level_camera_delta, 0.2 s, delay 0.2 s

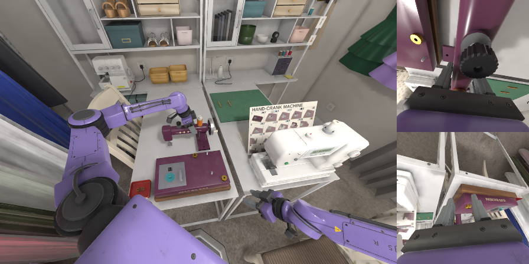R 218 595 170, -41 78 47, -76 0 -65, 40. L -27 548 526, 33 94 4, -15 1 99, 46. Base. Camera 719, 0 74 67, 100 0 0

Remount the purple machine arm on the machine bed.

R428493573510506508500 L508409451501500498490 B500500500
